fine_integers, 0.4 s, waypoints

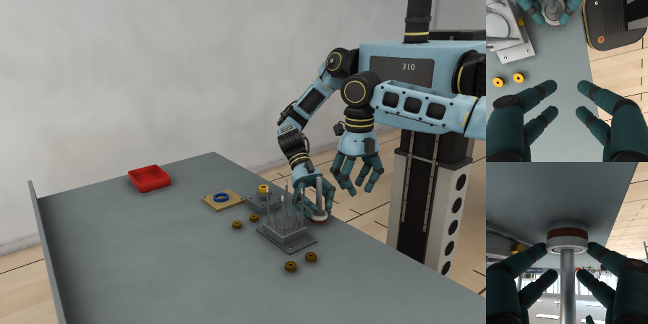R 409 3 42, 21 76 -62, -96 27 0, 42, tips 18 -29 130, 19 30 131, -19 20 129, -19 -20 129. L 414 121 157, 0 0 -100, -96 27 0, 23, tips 18 20 131, 19 -19 131, -19 -19 131, -19 19 131. Base. Camera 1025 622 530, -49 -79 -37, -83 55 -6
40909,297,4241,-14094,18535,6867,4246,1847,-2913,13040,1857,2953,13093,-1857,1967,12900,-1857,-1969,12890,41366,12079,15704,-18985,25002,10,2298,1839,1968,13106,1857,-1949,13136,-1857,-1909,13126,-1857,1924,13108,0,0,0

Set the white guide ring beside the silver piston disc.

40898,338,6625,-14094,18535,6866,2711,1846,-1913,12793,1857,1334,12682,-1857,1576,12781,-1857,-1556,12760,41394,12075,15695,-18982,25000,12,2342,1841,1946,13088,1857,-1994,13144,-1857,-1895,13109,-1857,1945,13103,-8,-16,0
